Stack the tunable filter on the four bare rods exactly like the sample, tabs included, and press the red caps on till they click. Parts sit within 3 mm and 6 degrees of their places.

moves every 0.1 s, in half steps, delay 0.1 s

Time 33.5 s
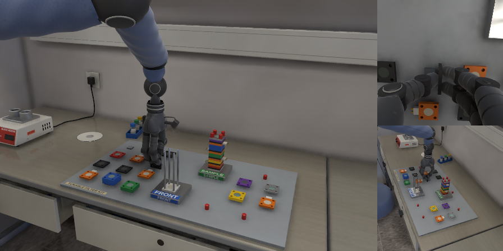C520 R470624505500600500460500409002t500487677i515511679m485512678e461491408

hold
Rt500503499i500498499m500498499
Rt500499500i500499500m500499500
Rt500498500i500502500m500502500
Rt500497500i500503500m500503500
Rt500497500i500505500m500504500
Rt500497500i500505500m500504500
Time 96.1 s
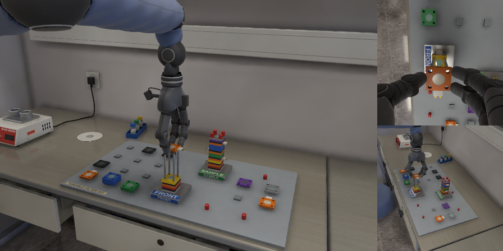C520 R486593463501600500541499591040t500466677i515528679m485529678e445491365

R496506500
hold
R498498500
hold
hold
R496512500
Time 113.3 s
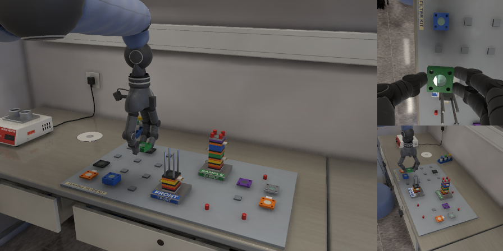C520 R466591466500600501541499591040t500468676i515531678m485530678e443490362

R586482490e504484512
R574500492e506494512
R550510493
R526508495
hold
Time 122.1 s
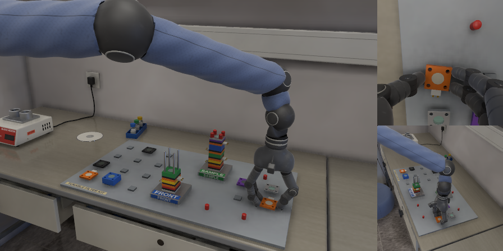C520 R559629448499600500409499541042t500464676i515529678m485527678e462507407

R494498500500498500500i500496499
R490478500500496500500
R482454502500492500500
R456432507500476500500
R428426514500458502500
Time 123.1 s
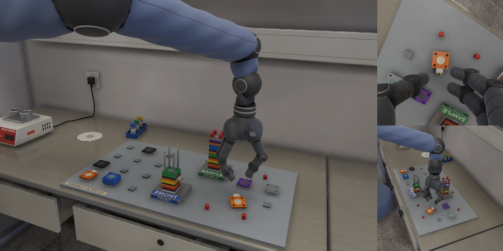C520 R531606453501600500402501482031t500471676i515525677m485523677e453492381

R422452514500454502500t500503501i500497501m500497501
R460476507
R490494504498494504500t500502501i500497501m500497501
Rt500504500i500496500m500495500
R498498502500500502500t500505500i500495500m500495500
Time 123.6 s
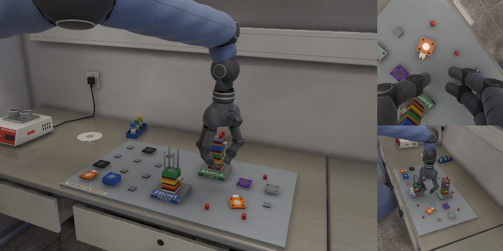C520 R521600455499600499407499462023t500474676i515521678m485519678e451490377

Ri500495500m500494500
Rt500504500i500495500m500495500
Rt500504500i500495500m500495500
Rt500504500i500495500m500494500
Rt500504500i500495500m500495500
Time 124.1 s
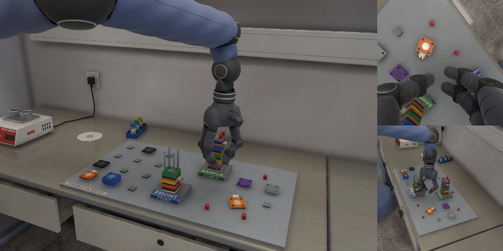C520 R521600455499600500407499463009t500481676i515514678m485511678e451490377

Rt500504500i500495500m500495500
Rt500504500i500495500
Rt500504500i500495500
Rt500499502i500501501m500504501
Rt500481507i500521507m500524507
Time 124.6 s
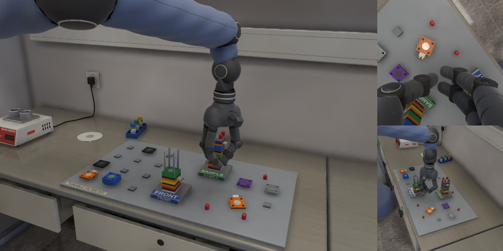C520 R521600455499600500407499463000t500486676i515508678m485506678e451490377

Rt500454508i500550507m500553507
Rt500436502i500559504m500563503
Rt500442495i500560495m500562494
hold
Rt500482494i500525493m500522493
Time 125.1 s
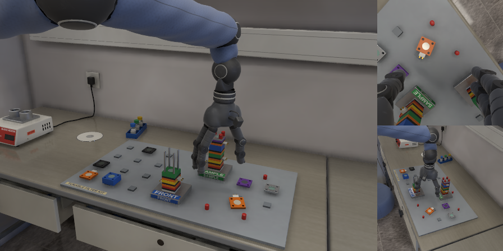C520 R521600455499600500407499463142t500416680i515579682m485582681e451490377

hold
Rt500496498
Rt500506499i500493499m500493500
Rt500511500i500489500m500488500
Rt500511500i500489500m500488500
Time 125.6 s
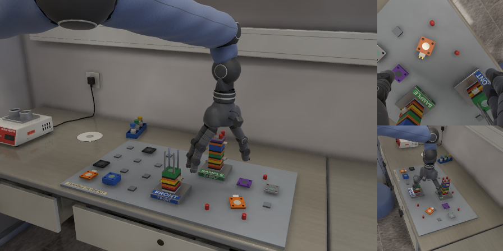C520 R521600455499600500407499463150t500412677i515585679m485586679e451490377

Rt500510499i500490499m500490499
Rt500507499i500490499m500489499
Rt500506500i500489500m500489500
Rt500506500i500488500m500488500
Rt500507500i500488500m500487500
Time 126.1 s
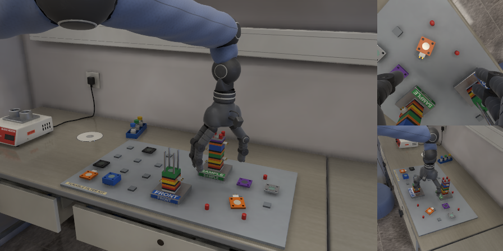C520 R521600455499600500407499463117t500427677i515567678m485566678e451490377

Rt500508500i500488500m500488500
Rt500508500i500488500m500488500
Rt500508500i500488500m500488499
Rt500509500i500488496m500488495
Rt500509500i500488491m500488490
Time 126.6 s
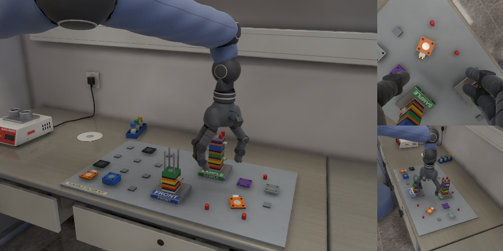C520 R521600455499600500407499463086t500439677i515548677m485547677e451490377

Rt500510500i500488485m500493493
Rt500510500i500495493m500495493
Rt500511494i500496492m500496492
Rt500512489i500499497
Rt500511485
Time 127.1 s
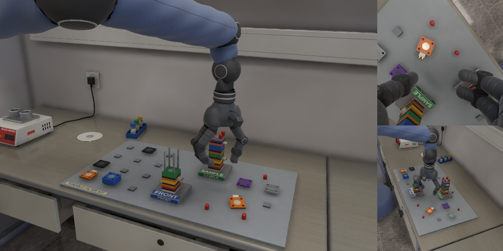C520 R521600455499600500407499463058t500455672i515536663m485536663e451490377

Rt500507497i500498499m500499499
Rt500499501i500500499m500501500
Rt500501498
Rt500501498i500499500m500499500
Rt500503498i500498499m500497499
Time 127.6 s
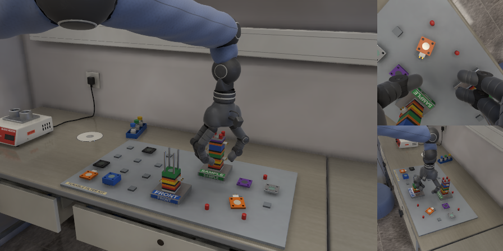C520 R521600455499600500407499463049t500463665i515535662m485535662e451490377

Rt500501497i500501500m500500501
Rt500500497i500501500m500501500
hold
Rt500499499
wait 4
R506508494500508500500
R518522488500516500500
R530540481500524498500
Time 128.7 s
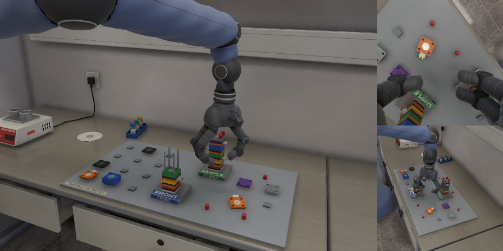C520 R523602454499600500406499466051t500462661i515536662m485536662e452491378

R540552479500532498500
R541556477500534500500
R540552479500532498500
R530540483500526498500
R518524490500518498500
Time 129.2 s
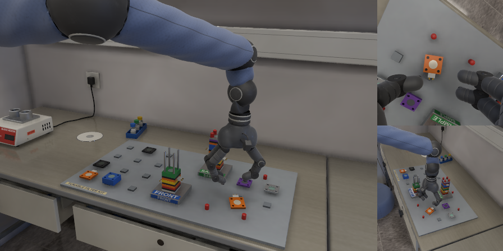C520 R533615449499600500400499491051t500462661i515536662m485536662e454497382

R508508494
hold
hold
hold
R498518502e506506516
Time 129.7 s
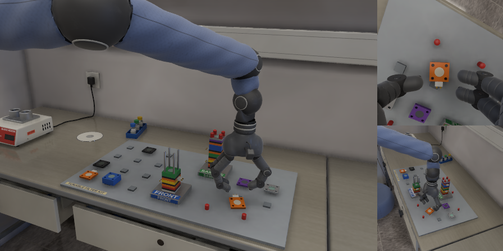C520 R535619448499600500400499499051t500462661i515536662m485536662e455499383

R500538504
R500546504
R498544502e506538508
R496532500e504534504
R496522498e504524506
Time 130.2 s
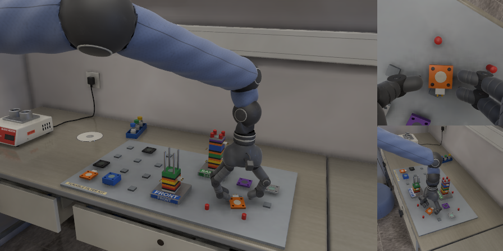C520 R536630448499600499400499499051t500462661i515536662m485536662e456504386

R498510500e504514508
R496508500e504510510
R498506500
R498504500
hold
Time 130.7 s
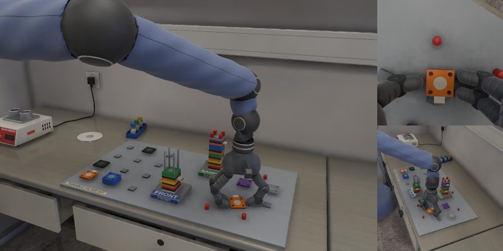C520 R536634448499600500400499499051t500463661i515536662m485536662e457506386

R496500500
hold
hold
Rt500505498i500495498m500495498
hold
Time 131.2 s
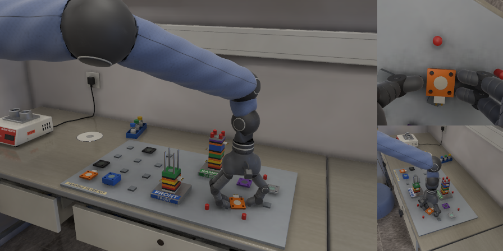C520 R536634448500600500400500499051t500463661i515536662m485536662e457506386

R496498500t500505498
Ri500495499m500495499
Rt500497501i500495500m500495500
R498496500i500499500m500499500
R498498500t500505499
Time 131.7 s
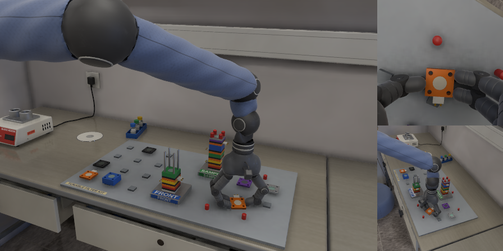C520 R536634448499600500400499499041t500465659i515529660m485529660e457506386

R498500500t500509497i500500499m500500499
Ri500498499m500498499
Rt500505499
Ri500496499
R496498500
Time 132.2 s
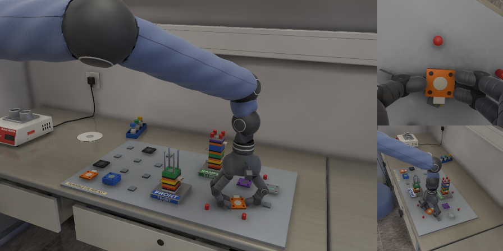C520 R536634448499600500400499499039t500469658i515530660m485531660e457506387

hold
hold
R496492500
R496486498
R496482498
R496480500
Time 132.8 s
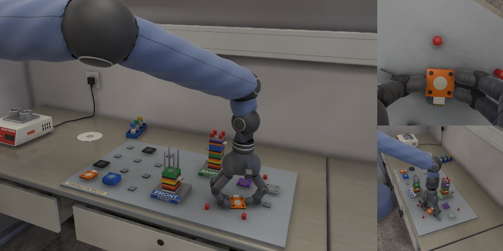C520 R536633448499600500400499499039t500469659i515529660m485531660e456505386

R498484502
hold
Ri500498499m500496498
hold
R496494500
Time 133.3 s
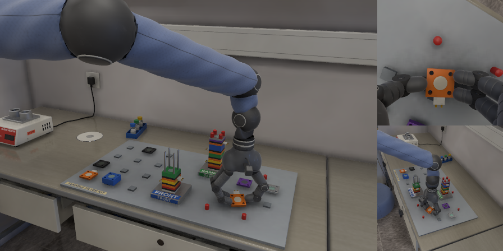C520 R536631448499600500400499499039t500469659i515529660m485531660e456505386

R498488504500506500500
R498482508500516500500
R500484514500524500500
R500490518500528500500
R500494520500530500500
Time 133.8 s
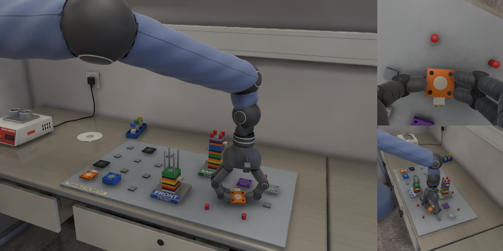C520 R536629451499600500401499513039t500469659i515529659m485531660e457505387

R500496520500530500500
R500502518500530500500
R498508516500528498500
R498510512500518498500
R498510506500508500500
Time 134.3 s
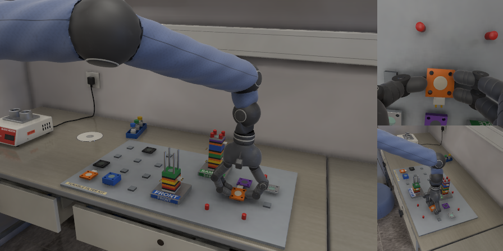C520 R537631455500600500408500539039t500469659i515529659m485531660e458507390

hold
R496498500
R496496500
hold
Rt500503499i500499500m500497499
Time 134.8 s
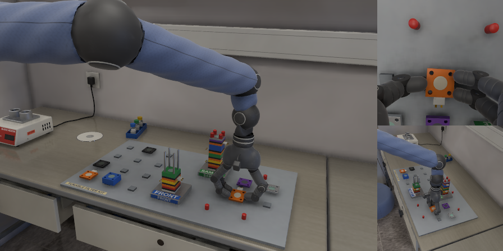C520 R537632456499600500409499540039t500469659i515529659m485531660e458508391

Rt500501500m500499500
Rt500499500i500501500m500501500
Rt500498500i500502500m500502500
Rt500496500i500504500m500503501
Rt500495502i500506503m500505504
Rm500504503
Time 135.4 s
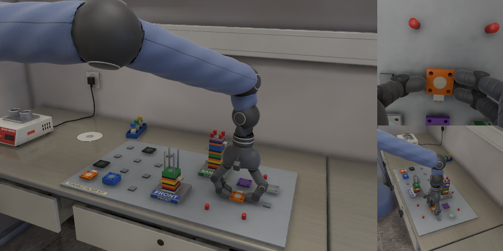C520 R537632456499600500408499540044t500466659i515531660m485533661e458508391

Rt500497501i500504503
R498492500
R498472500t500499500e502488508
R498450500
R496442500
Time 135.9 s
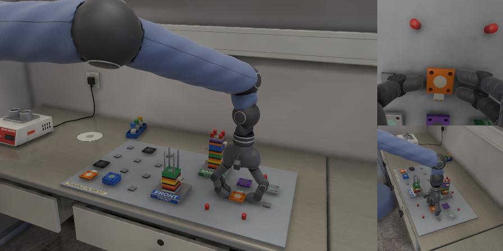C520 R537629456499600500409499540051t500462661i515536663m485536663e458505390

R496450498t500500501
R498470500
R498488500
hold
hold
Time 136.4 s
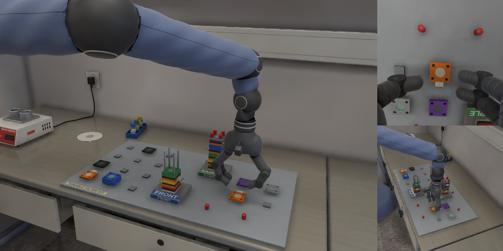C520 R537621456499600500408499540052t500462662i515536663m485537663e457503389

R496496500
Rt500493506i500507506m500507506
Rt500478514i500524514m500524514
Rt500461516i500536516m500536516
Rt500459510i500541510m500541510
Rt500467502m500527503
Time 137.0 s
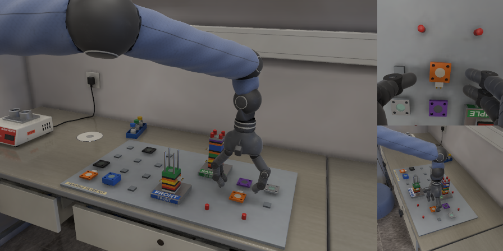C520 R537621456499600500408499540108t500434678i515565678m485565679e457503389

Rt500482498
Rt500492498i500509498m500509498
hold
Rt500503500i500498499m500498499
Rt500512500i500489500m500489500
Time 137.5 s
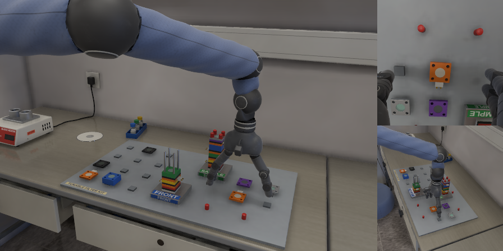C520 R537621456499600500408499540152t500409677i515589678m485590678e457503389

Ri500488500
Rt500510499i500489499m500490499
Rt500507499i500490499m500490499
Rt500506500i500489500m500489500
Rt500506500i500488500m500488500
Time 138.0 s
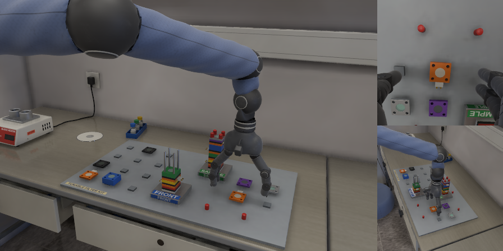C520 R537621456499600500408499540125t500424677i515571678m485572678e457503389

Rt500507500i500487500m500488500
Rt500508500i500488500m500488500
Rt500508500i500488500m500488500
Rt500508500i500488500m500488500
Rt500509500i500488500m500488500
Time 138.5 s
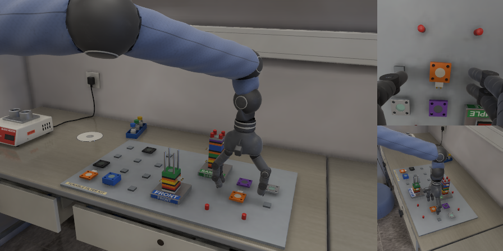C520 R537621456499600500408499540097t500434677i515554678m485555678e457503389

Rt500509500i500488500m500488500
Rt500510500i500490500m500489500
Rt500510500i500495500m500495500
Rt500510500i500496500m500495500
Rt500511500
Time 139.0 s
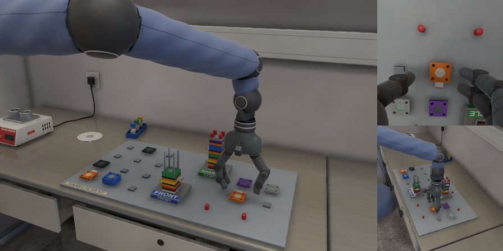C520 R537621456499600500408499540069t500448677i515540678m485541678e457503389

Rt500500499i500499500m500499500
Rt500503499i500496499m500496499
Rt500504500i500499500m500499500
Rt500505500
Rt500505500
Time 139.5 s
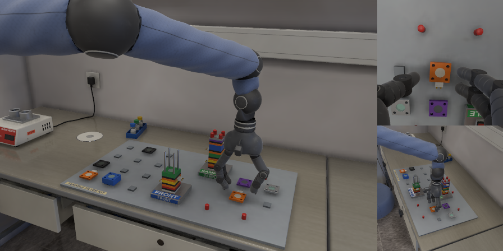C520 R537621456499600500408499540058t500456676i515537678m485537678e457503389

Rt500501500i500499500m500499500
Rt500504499i500497499m500497499
Rt500502500i500501500m500501500
Ri500501500m500501500
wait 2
R496492500
R496488500
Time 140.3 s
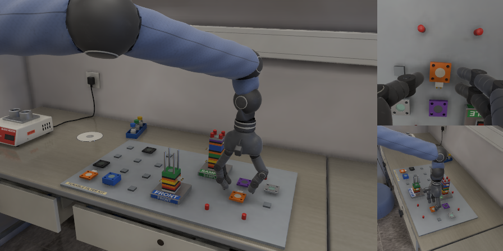C520 R537621456499600500408499540054t500461676i515537678m485538678e457503389

R498490500
R498494500
hold
hold
R496512500500504500500t500501500i500499500m500499500
R496530500t500505500i500497500m500497500
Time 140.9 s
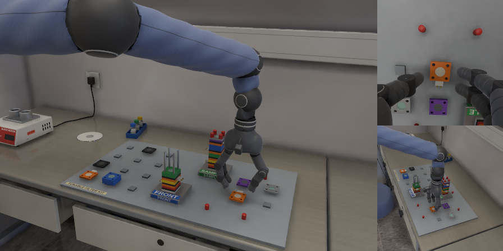C520 R537620456499600500409499541054t500461676i515537678m485538678e457503389

R498536500500504500500t500501500i500499500m500499500
R498532500t500504500i500497500m500497500
R496524498t500499500i500501500m500501500
R496514498t500499500
R498504500m500501500
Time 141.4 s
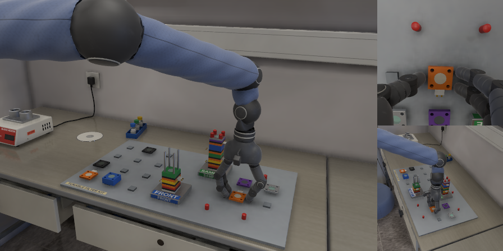C520 R537629456499600500410499543049t500464676i515535678m485536678e458507390

hold
R498500500
Rt500498500
Rt500503501i500496501m500496501
Rm500496500
Ri500495500
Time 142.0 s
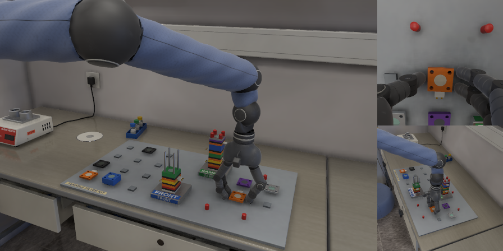C520 R537629455499600500410499543049t500464677i515535678m485536678e458507390

Rt500505500i500494500m500494500
Rt500506500m500495500
Ri500495500m500495500
Rt500506500i500494500m500495500
Rt500502500i500494500m500500499
